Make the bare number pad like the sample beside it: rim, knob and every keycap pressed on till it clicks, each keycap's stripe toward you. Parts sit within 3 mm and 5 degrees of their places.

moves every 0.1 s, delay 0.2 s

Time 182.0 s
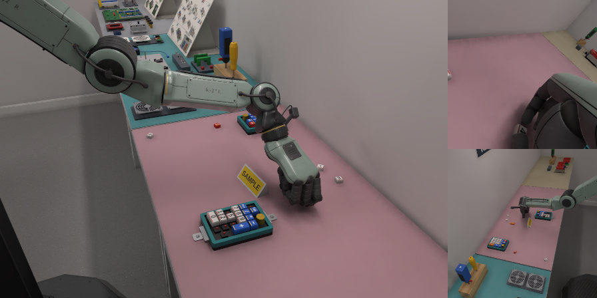C533 R539652424502600497555496416006t522538629i524574631m508552589r486549579e436569437

Rt500499499i500499499
Rt501501498i501497498m500500499r500500499
Rt501504497i501495497m500500496r500500496
Rt501506497i501495497
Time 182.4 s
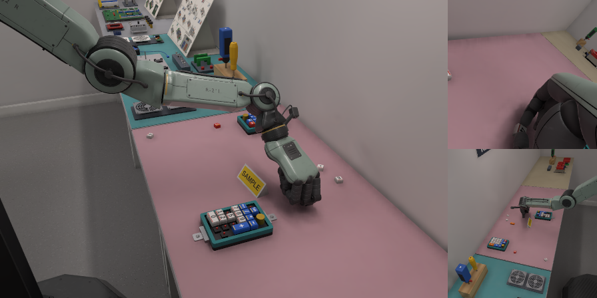C533 R539651424502600497555496416003t522539629i524571631m508552589r486549579e436569437

R500499500m500500496r500500496
R500495500i501494498m500500496r500500497
R499490500m500500496r500500497
R497486499500496501500m500500496r500501497
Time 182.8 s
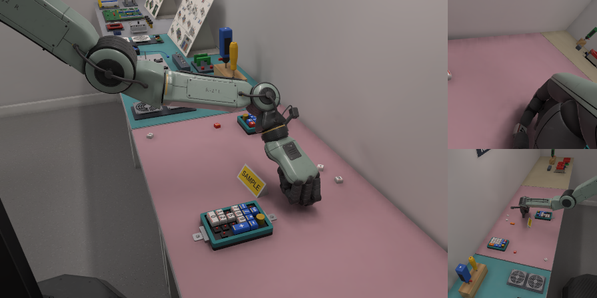C533 R539651424502600497555496416003t522539628i524570630m508553585r486549575e436570436

R495483498501490501500
R494481497501488500500i501494497m500500496r500501497
R491484496501483501500
R488489495501477501500m500500497r500501497
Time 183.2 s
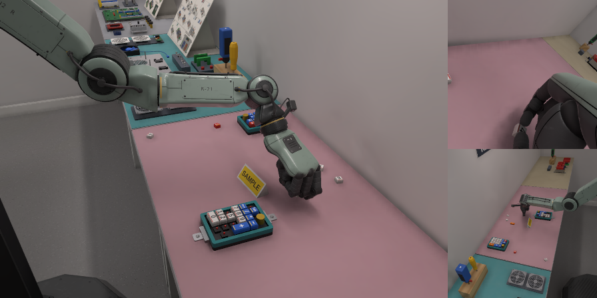C533 R538644423502600498563497422003t522539628i525570631m508553580r486550572e428577434

R486492494501473501500m500501498
R486495495501472501500
R486498495501473501500m500501499r500501499
R487500494501473501500
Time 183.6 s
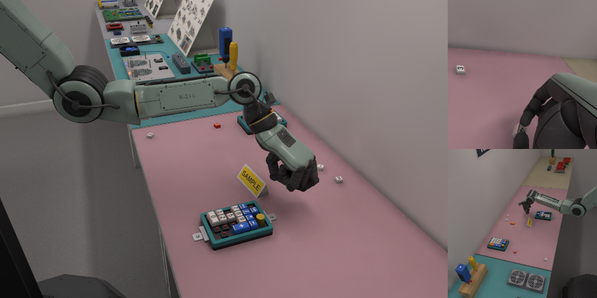C533 R532639421501600499586499450003t522539628i525570631m508553577r486551568e416586428

R487501494501472502500
R486501495500472502500
R486500495500473502500
R486501494501472502500
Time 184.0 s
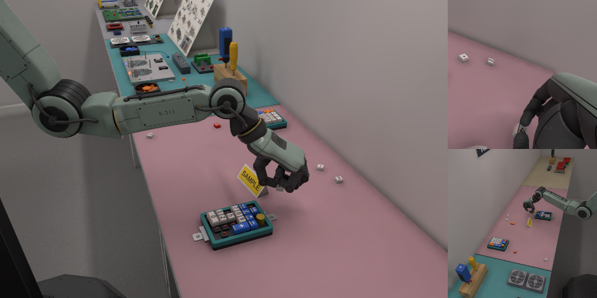C533 R526639419499600500599501490004t522539628i525570631m508554576r486552568e410589422

R486501494501471502500
R485500494500470502500
R484500494499468502500
R483501494499466502500
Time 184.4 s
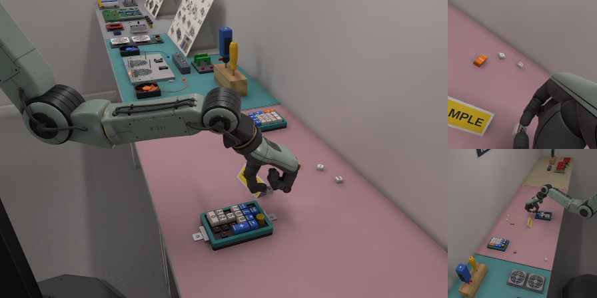C533 R520639417497600498594503533004t522539628i525570631m508554576r486552568e410589417

R482501494499465503500
R481501493499463503500
R480500493499461503500
R479500493498459503500
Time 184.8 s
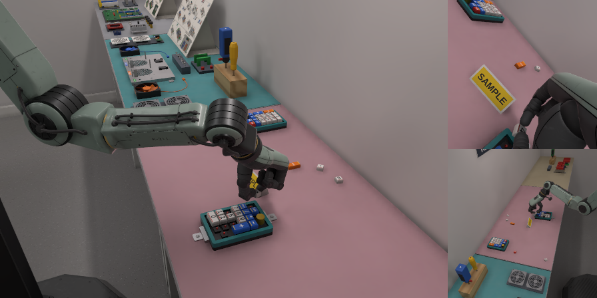C533 R512639414497600494564506576004t522539628i525570631m508554576r486552568e416585412

R478500493498458502500
R480503493498462502500
R482507494498466502500
R486509495498474502500
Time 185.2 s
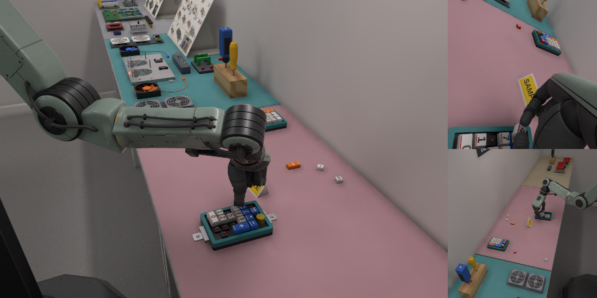C533 R503639411501600491508509599004t522539628i525570631m508554576r486552568e423580409

R490508497499483501500
R494505499499491501500
R498502499
hold
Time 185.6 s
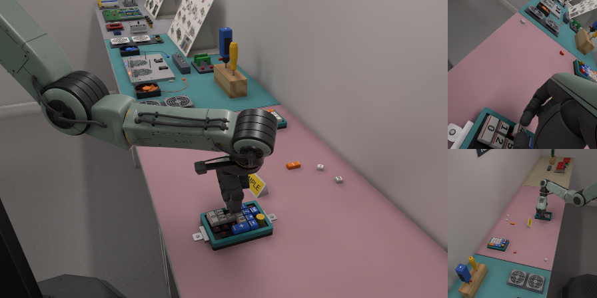C533 R497643409504599490474511596004t522539628i525570631m508554576r486552568e425578409

hold
R500503500500500500500
R500506500
R500507500
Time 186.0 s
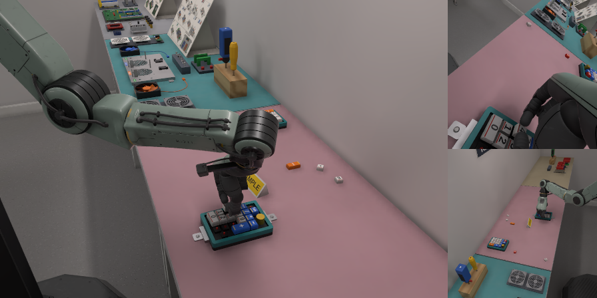C533 R497643409503599489473511596004t522539628i525570631m508554576r486552568e426577409

R501506500
hold
R500501500t501506499i501494496
hold
